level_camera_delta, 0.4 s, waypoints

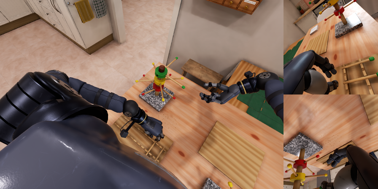R 314 518 336, -92 14 37, -3 91 -42, 42, tips 15 18 125, 24 76 126, 7 75 125, -9 40 66, -21 39 59. L 64 655 139, 13 98 -13, -90 18 40, 13, tips 15 -33 125, 23 -61 126, 6 -60 125, -10 -40 66, -21 -39 59. Base. Head 38 59. Camera 762, 0 86 51, 100 0 0

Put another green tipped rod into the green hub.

R500500500t500499499i500501500r500500500l500500500 L484556455506529494501t500500500i500500500m500500500r500500500l500500500 B500500500
